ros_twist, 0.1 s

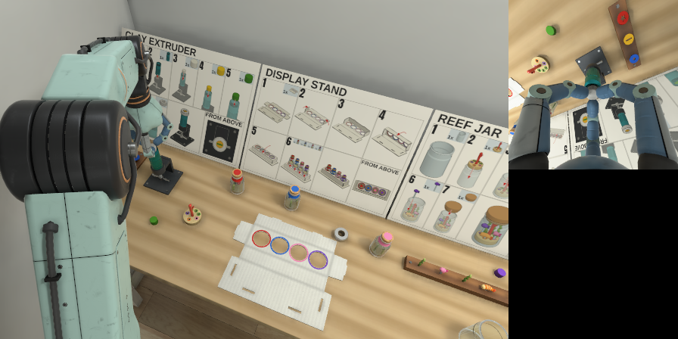R 445 284 144, 0 0 -100, 83 56 0, 14, tips 0 -16 133, 13 6 132, -12 6 132. Base. Camera 42 -145 755, 57 22 -79, 40 -92 4

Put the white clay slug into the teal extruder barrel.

twist: {linear: {x: 0.005, y: 0.004, z: -0.009}, angular: {x: 0.00, y: 0.00, z: 0.00}}
gripper: {position: 0.014}
thumb: {thumb_x: 0.000, thumb_y: -0.022, thumb_z: 0.000}
index: {index_x: 0.022, index_y: 0.017, index_z: 0.000}
middle: {middle_x: -0.020, middle_y: 0.008, middle_z: -0.001}
cmd_vel: {linear: {x: 0.000, y: 0.000}, angular: {z: 0.00}}
